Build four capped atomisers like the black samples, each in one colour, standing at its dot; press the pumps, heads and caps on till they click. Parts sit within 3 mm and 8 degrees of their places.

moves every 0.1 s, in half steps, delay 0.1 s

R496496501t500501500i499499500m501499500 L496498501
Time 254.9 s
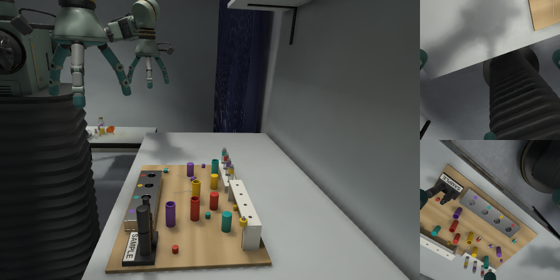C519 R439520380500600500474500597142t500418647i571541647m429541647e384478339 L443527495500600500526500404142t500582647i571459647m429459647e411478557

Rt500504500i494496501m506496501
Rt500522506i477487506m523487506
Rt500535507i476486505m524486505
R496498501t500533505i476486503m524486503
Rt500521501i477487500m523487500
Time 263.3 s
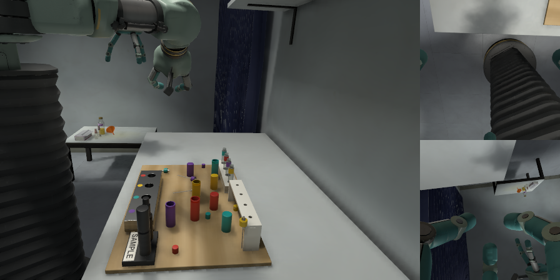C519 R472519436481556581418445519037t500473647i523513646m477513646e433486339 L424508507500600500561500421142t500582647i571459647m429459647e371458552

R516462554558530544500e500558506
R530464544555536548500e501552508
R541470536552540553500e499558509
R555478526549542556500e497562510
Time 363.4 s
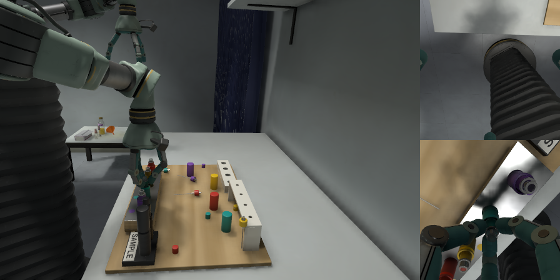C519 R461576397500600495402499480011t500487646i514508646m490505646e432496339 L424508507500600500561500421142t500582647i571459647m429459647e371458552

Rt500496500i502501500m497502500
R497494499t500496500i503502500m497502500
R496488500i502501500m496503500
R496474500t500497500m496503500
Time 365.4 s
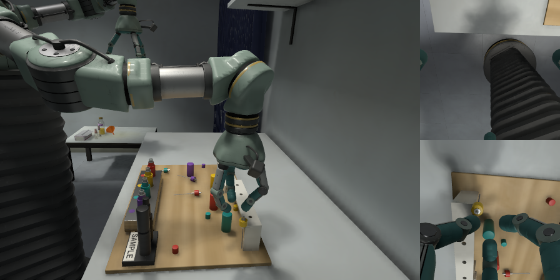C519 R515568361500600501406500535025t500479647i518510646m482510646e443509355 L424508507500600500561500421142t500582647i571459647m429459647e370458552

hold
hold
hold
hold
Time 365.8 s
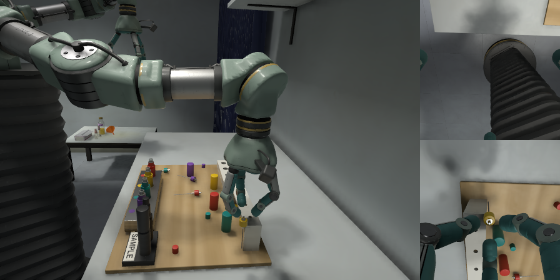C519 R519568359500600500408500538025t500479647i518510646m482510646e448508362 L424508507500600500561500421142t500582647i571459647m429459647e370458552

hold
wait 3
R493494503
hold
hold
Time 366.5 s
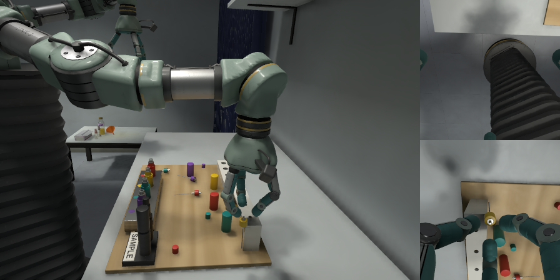C519 R519568360500600500408500538025t500479647i518510646m482510646e448508362 L424508507500600500561500421142t500582647i571459647m429459647e370458552

hold
hold
R494502502
R494510502
R494526502
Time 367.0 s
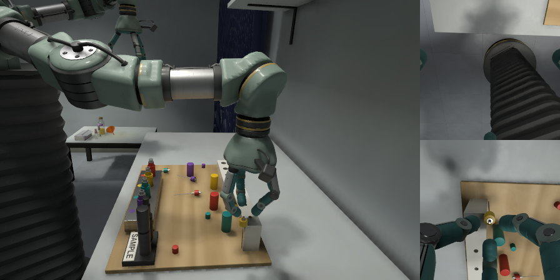C519 R519568360500600500408500538025t500479647i518510646m482510646e447508362 L424508507500600500561500421142t500582647i571459647m429459647e370458552

R494536502
R494536502
R496528501
hold
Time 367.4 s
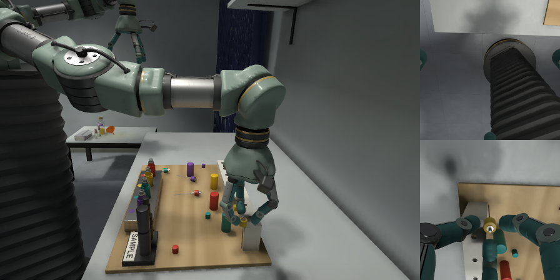C519 R519574360500600500408500538025t500479647i518510646m482510646e448510364 L424508507500600500561500421142t500582647i571459647m429459647e370458552

R494506502
hold
hold
Rm499501500
hold
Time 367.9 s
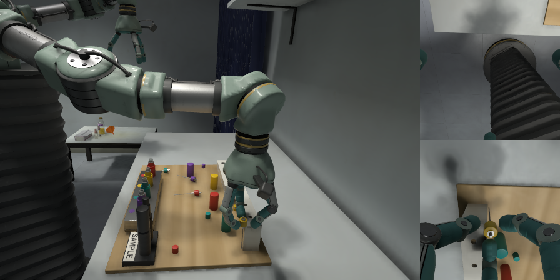C519 R519576360500600500408500538025t500479647i518510646m482510646e448511365 L424508507500600500561500421142t500582647i571459647m429459647e370458552

Rt500504500i497498500m503499500
Rt500505500i496498500
Rt500505500i496498500m499500500
Rt500505500i496498500m498501500
R494496500t500505500i496498500
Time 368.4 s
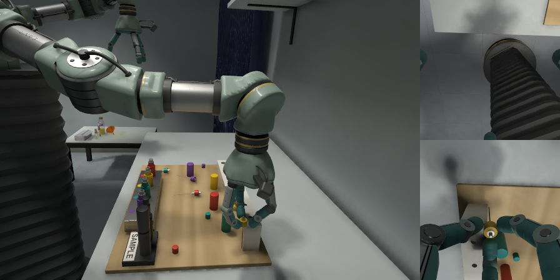C519 R519576360500600500408500538019t500483647i515508646m484509646e448511365 L424508507500600500561500421142t500582647i571459647m429459647e370458552

Rt500506500i496498500
Rt500506499i496498500
Rt500504498i497498498m504498499
Rt500510495i490494494m511494495
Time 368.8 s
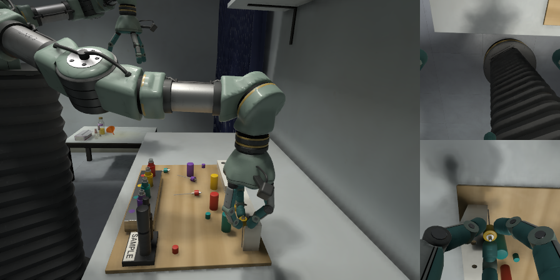C519 R519576360500600500408500538015t500487648i511506647m482510646e448511365 L424508507500600500561500421142t500582647i571459647m429459647e370458552

Rt500514493i485491491m517490492
R491494505t500514493i485492491m516491492
R485484510i486494492
R475472518t500514493i487496493
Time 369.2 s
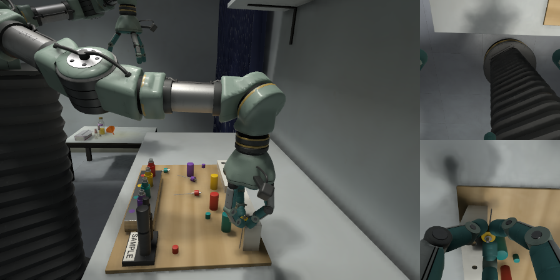C519 R519576359500600500408500538009t500488647i508502645m484509646e448511365 L424508507500600500561500421142t500582647i571459647m429459647e370458552

R457460538m515490492
R437452554500502500500t500508495i492499496m511491494
R416450573m511490494
R403448588t500509495i490498495m513489492
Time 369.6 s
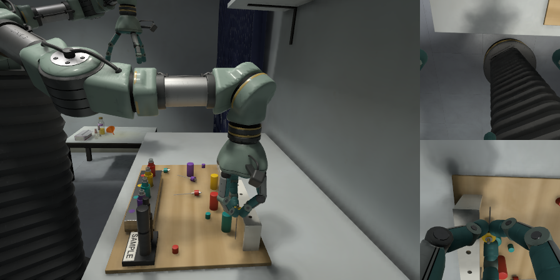C519 R515571364500600500408501538009t500490646i508503645m484511646e443511357 L424508507500600500561500421142t500582647i571459647m429459647e370458552

R396446598t500511494i488497493m515488491
R391446602t500512494i487496493m516488490
R390448604
R389448602
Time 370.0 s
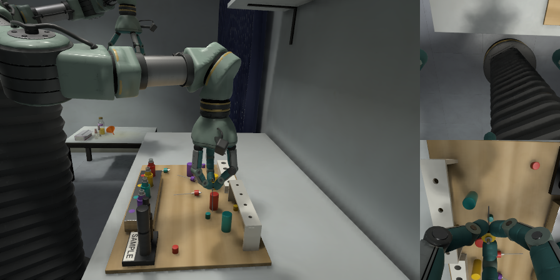C519 R501564378501600499408501539009t500490646i507504644m483509646e437504346 L424508507500600500561500421142t500582647i571459647m429459647e370458552

R392448603i488497494
R393448601
R395448600
R396454598
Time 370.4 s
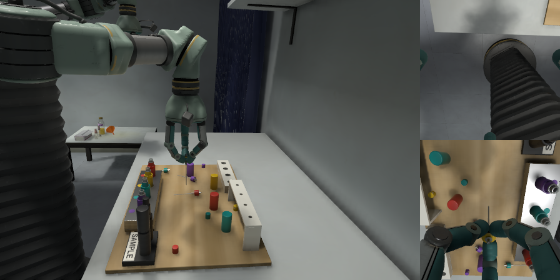C519 R485556394500600499408501539009t500490646i507504645m483509646e436497343 L424508507500600500561500421142t500582647i571459647m429459647e370458552

R410468584
R431486565
R457498540t500510494i488497494
R476502522t500507497i492500497m512490493
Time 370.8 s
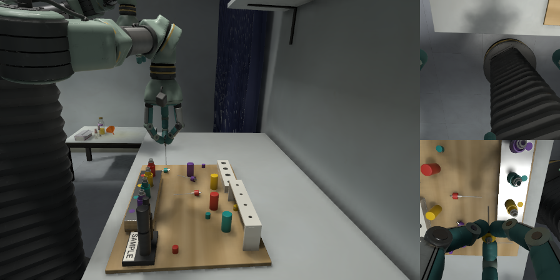C519 R471551407500600500408501539009t500490646i507504645m483509646e438498345 L424508507500600500561500421142t500582647i571459647m429459647e371458552

hold
hold
Rm514491492
hold
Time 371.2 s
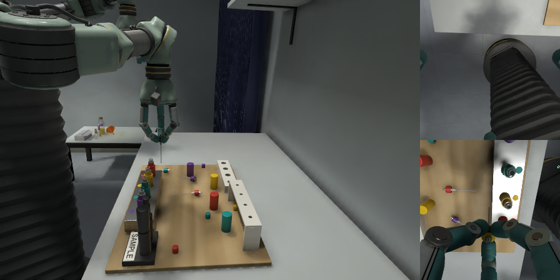C519 R469552410500600500408500539010t500489646i507506645m482508646e439500347 L424508507500600500561500421142t500582647i571459647m429459647e371458552

hold
Ri493497496m515492492
hold
R499498498
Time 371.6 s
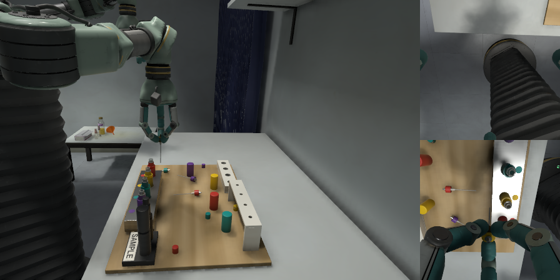C519 R469552410500600500408500539010t500489646i507506645m482508646e439500347 L424508507500600500561500421142t500582647i571459647m429459647e371458552

hold
hold
hold
R489498498502500499500
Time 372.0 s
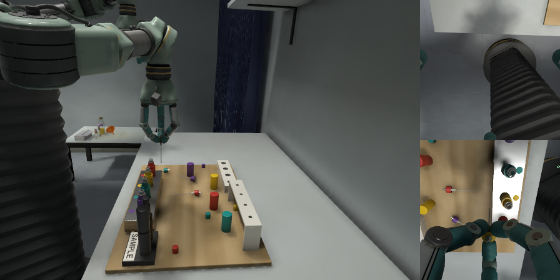C519 R469552410500600500408500539010t500489646i507505645m483509646e439500347 L424508507500600500561500421142t500582647i571459647m429459647e371458552

R478498498
R457500495506500498500
R444502494507500497500t499507496i494498497m515492491
R446506493507500497500
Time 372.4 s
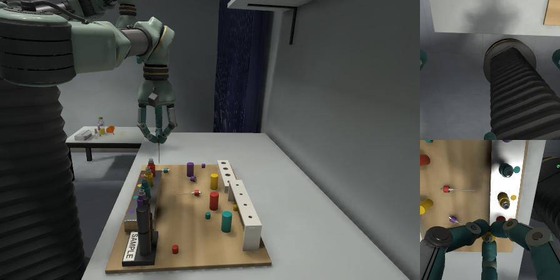C519 R467552410500600501408500539010t500489646i507505645m483509646e438498345 L424508507500600500561500421142t500582647i571459647m429459647e371458552

R457510495508498499500
hold
hold
R496500500500500500500
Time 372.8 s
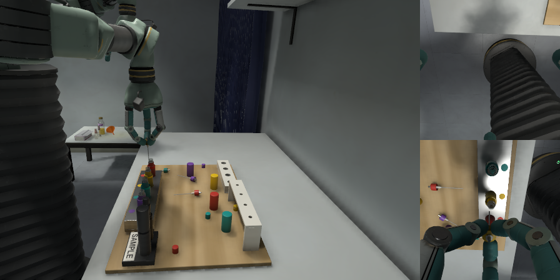C519 R460554409501600505408499539010t500489646i509505645m484510645e434491340 L424508507500600500561500421142t500582647i571459647m429459647e371458552

hold
R496498500
hold
hold
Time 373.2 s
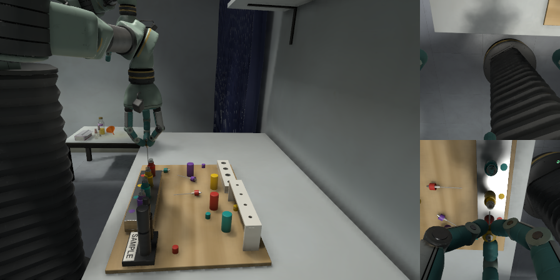C519 R460554409501600505408499539010t500489646i509505646m484510645e434491340 L424508507500600500561500421142t500582647i571459647m429459647e371458552

R496500500489500500500e511550517
R496502501480500499500
R497502503480500499500t499508497m513490493
R500500504
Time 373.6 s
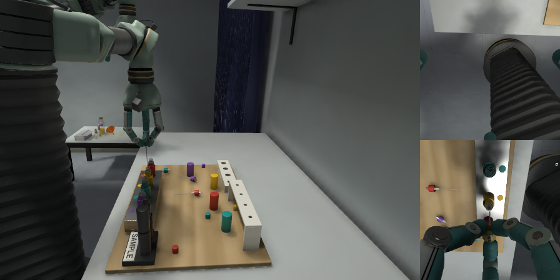C519 R459554409501600501408500539010t500489646i509505646m484510645e435495342 L424508507500600500561500421142t500582647i571459647m429459647e371458552

hold
hold
hold
hold
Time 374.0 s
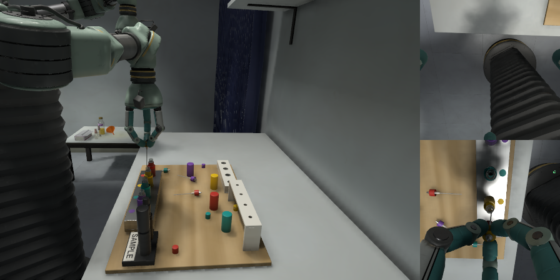C519 R460555409501600496408503539010t500489647i508505645m484509646e437500345 L424508507500600500561500421142t500582647i571459647m429459647e371458552

hold
R500498500
R502500499
R502502499
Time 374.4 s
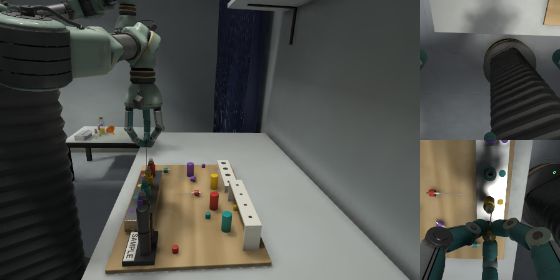C519 R460555409501600495408503539010t500489647i508505645m484509646e437500345 L424508507500600500561500421142t500582647i571459647m429459647e371458552

R500506500
R498510501
R497512499
R497512499499500498500
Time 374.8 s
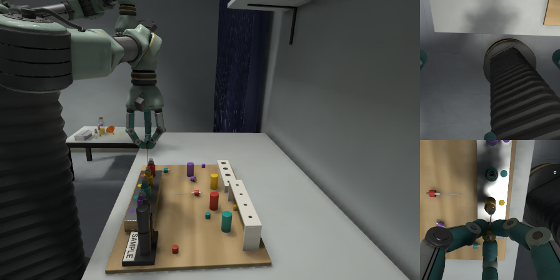C519 R460556409501600495408503539010t500489647i508505645m484509646e437501345 L424508507500600500561500421142t500582647i571459647m429459647e371458552

R496512500
R496512500
R494512500499500498500
R494512500500500496500
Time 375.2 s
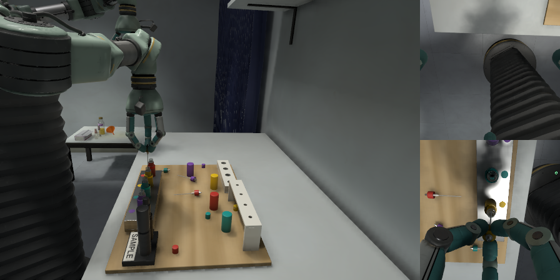C519 R460558409502600495408504539010t500489647i508505645m484509646e437502345 L424508507500600500561500421142t500582647i571459647m429459647e371458552

R494512500
R496512500
R496512500499500498500
R496512501499500498500
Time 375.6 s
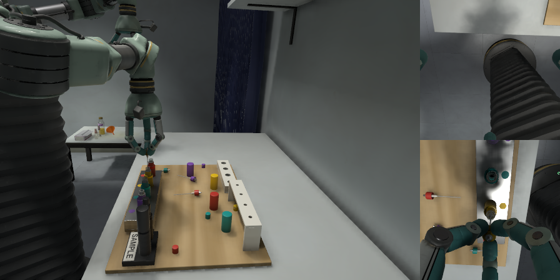C519 R460561409503600495408505539010t500489647i508505645m484509646e436503345 L424508507500600500561500421142t500582647i571459647m429459647e371458552

R496514501499500496500t499508496i492499497m514490492
R494514500
R494514500
R494512500
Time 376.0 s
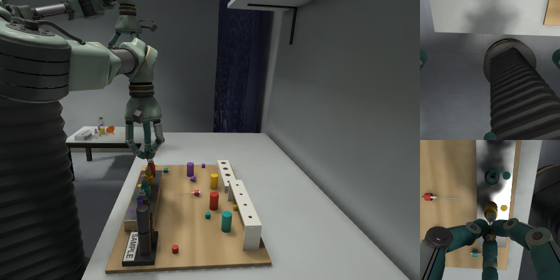C519 R460563409505600495408506539010t500489647i508505646m484509646e436504345 L424508507500600500561500421142t500582647i571459647m429459647e371458552

R496512500
R497512499
R497512499
R498512501
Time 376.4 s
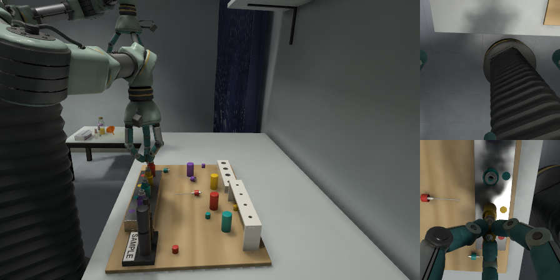C519 R459566409505600495408507539010t500489647i508505646m484509646e436505345 L424508507500600500561500421142t500582647i571459647m429459647e371458552

R498510501
R496512501
R496510500
R496512500
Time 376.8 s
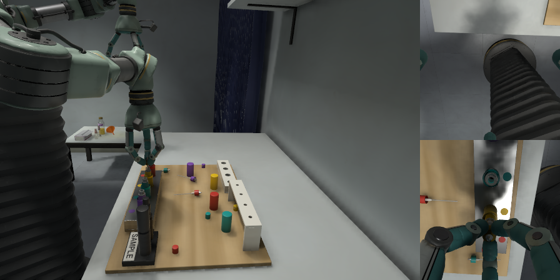C519 R460568409505600495408507539010t500489647i508505646m484509646e435506345 L424508507500600500561500421142t500582647i571459647m429459647e371458552

R497512499
R498512501
R498512501
R498512501
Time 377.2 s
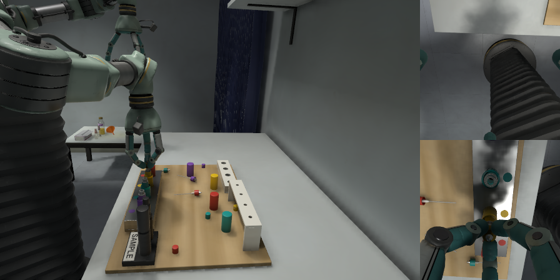C519 R460570409505600495408507539010t500489647i508505646m484509646e435508345 L424508507500600500561500421142t500582647i571459647m429459647e371458552

R496510500
R496506500
hold
hold
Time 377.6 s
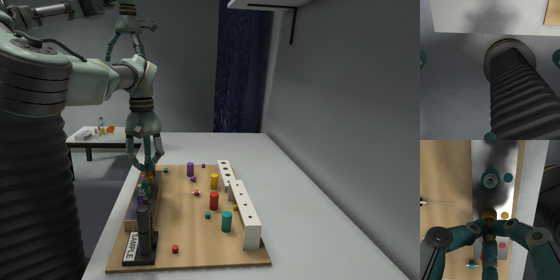C519 R459572409505600495408507539010t500489647i508505646m484509646e435509345 L424508507500600500561500421142t500582647i571459647m429459647e371458552

hold
Rt500504498i496499498m507495496
Rt500501500i499500500m501500500
Rt500498500i501501500m499501500
Rt500497500i503502500m498501500
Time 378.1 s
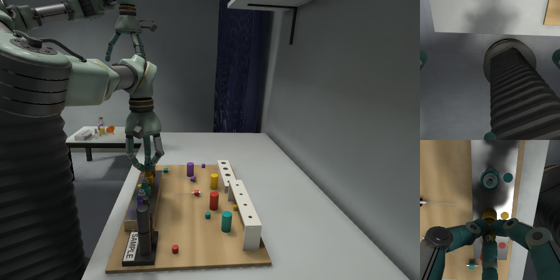C519 R459572409505600495408507539012t500489647i509505646m483510646e435509345 L424508507500600500561500421142t500582647i571459647m429459647e371458552

Rt500496500i504502500m497501500
Rt500490500i509505500m493504500
Ri509505500
Rm497502500
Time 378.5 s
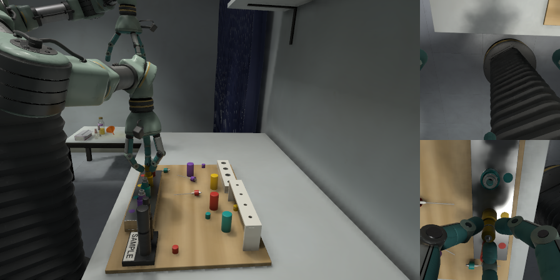C519 R459572409505600495408507539025t500481647i514509646m478512646e435509345 L424508507500600500561500421142t500582647i571459647m429459647e371458552

Ri504502501m502499501
Rm504498501
Rm504498500
hold
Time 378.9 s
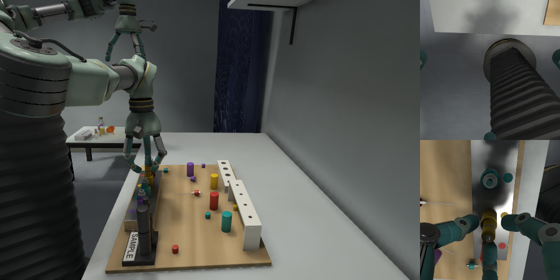C519 R459572409505600495408507539031t500477647i520512647m478512647e435509345 L424508507500600500561500421142t500582647i571459647m429459647e371458552

R498496501
R498494501
R497486499
R497476499
R498462501503498501500
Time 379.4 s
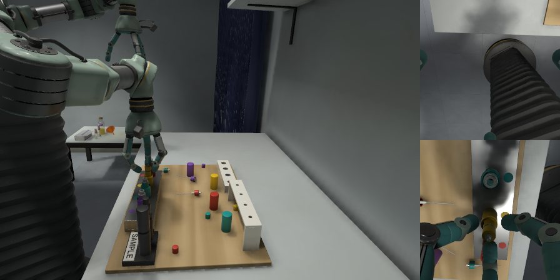C519 R460572409505600495408507539030t500477647i520512647m480512646e435509345 L424508507500600500561500421142t500582647i571459647m429459647e371458552

R500448504506496504500
R498448507507494506500
R498458507507494508500
R498472507507494508500
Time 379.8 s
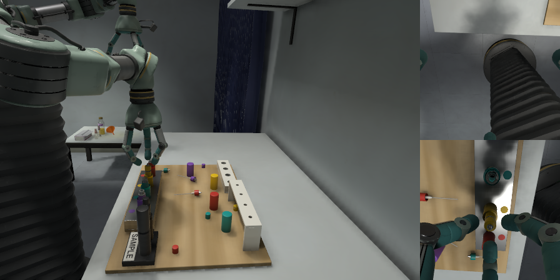C519 R460566410504600497407505537030t500477647i520512647m480512646e435505345 L424508507500600500561500421142t500582647i571459647m429459647e371458552

hold
R499492503
hold
hold
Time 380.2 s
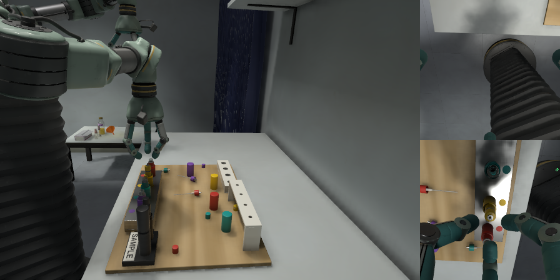C519 R460563411500600500406500535030t500477647i520512647m480512646e436503344 L424508507500600500561500421142t500582647i571459647m429459647e371458552

hold
R497500499t500509500i492495500m507496500
R496504500t500512500i489494500m510494500
R496508500t500506500i492495500m508495500
R496510500t500510495i487492493m513493494
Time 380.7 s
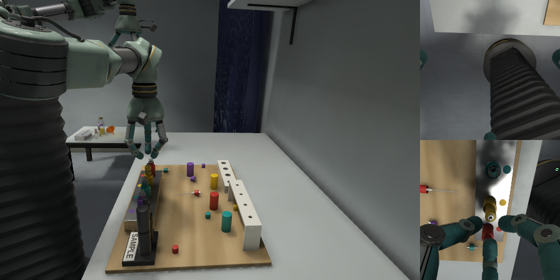C519 R460563410500600500406500535018t500484647i515509647m485509647e436503344 L424508507500600500561500421142t500582647i571459647m429459647e371458552

R495512498t500503500i497498500m503498500
R495512498t500508497i490495495m509495495
R496512500t500514492i482490487m517490488
R497510499t500498501i502501501m498501501
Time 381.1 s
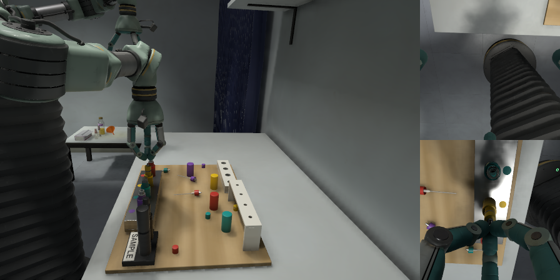C519 R460565410500600500406500535001t500491646i507504645m493504645e435504344 L424508507500600500561500421142t500582647i571459647m429459647e371458552

R497510499t500497502m497502503
R497512499
R496512500i502501501m499501501
R496512500
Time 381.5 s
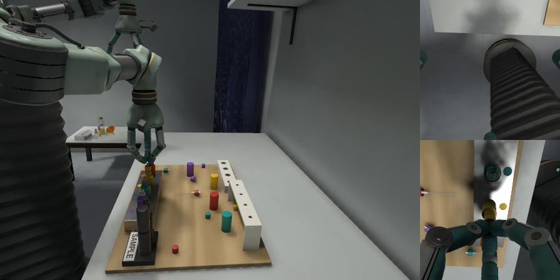C519 R460567410500600500406500535004t500490647i508504646m491505647e435505344 L424508507500600500561500421142t500582647i571459647m429459647e371458552

R496512500e498520507
R498510501e498522507
R498510501
R497512499
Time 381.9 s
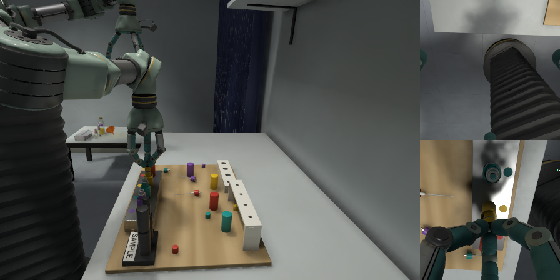C519 R460569410500600500406500535005t500490647i509505646m491505646e435507344 L424508507500600500561500421142t500582647i571459647m429459647e371458552

R497512499
R497516499498502501500
R497520499m499501501
R497524499i500501501
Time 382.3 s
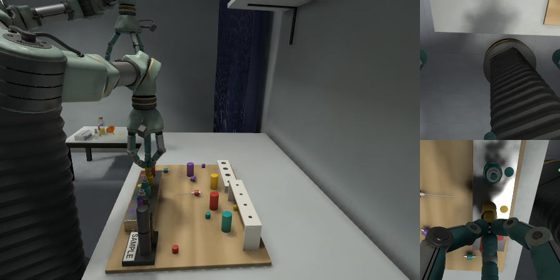C519 R460570410501600500406500535004t500490647i509505646m492505646e434508344 L424508507500600500561500421142t500582647i571459647m429459647e371458552

Rm499501502
R497524497
R495520498
R495516498m498501503
